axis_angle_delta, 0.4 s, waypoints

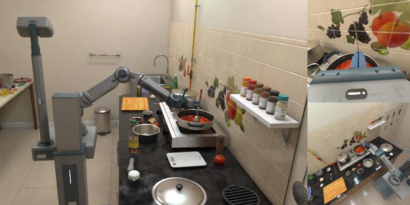R 92 -820 304, 40 -89 -21, -91 -41 -1, 1. Base. Camera -1566 -273 861, 94 -14 -31, -14 -99 3

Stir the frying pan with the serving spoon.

position: 7.6 5.6 0.1; rotation: 0.56 0.45 0.70 0.3; gripper: 0.0
base: 0.0 0.0 0.0
